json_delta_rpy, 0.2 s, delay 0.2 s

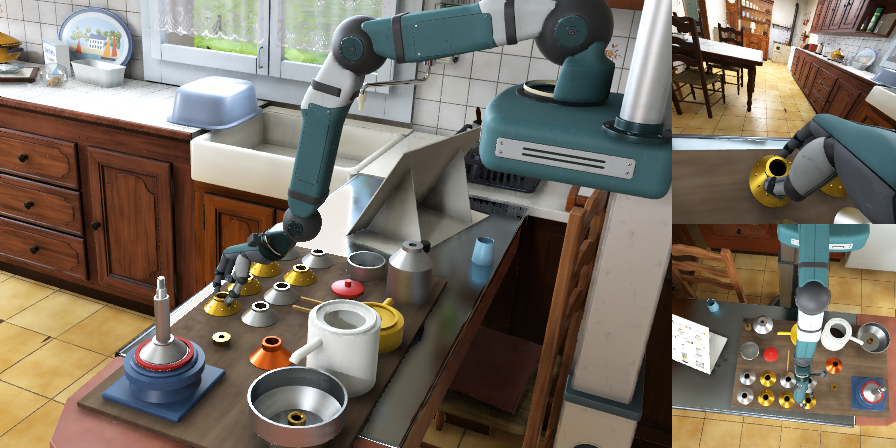R 639 74 41, 22 42 -88, 88 -47 0, 20, tips 15 21 124, 15 68 126, 7 44 68. Camera -49 1162 750, 35 -85 -39, -91 -40 6

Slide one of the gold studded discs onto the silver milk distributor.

{"arm": {"position": {"x": -2.0, "y": 9.6, "z": 23.8}, "rotation": {"roll": 0.0, "pitch": 0.0, "yaw": 1.2}, "grip": 0.04, "thumb": {"thumb_x": 0.8, "thumb_y": -1.8, "thumb_z": 0.0}, "index": {"index_x": 0.2, "index_y": 1.2, "index_z": 0.1}}}
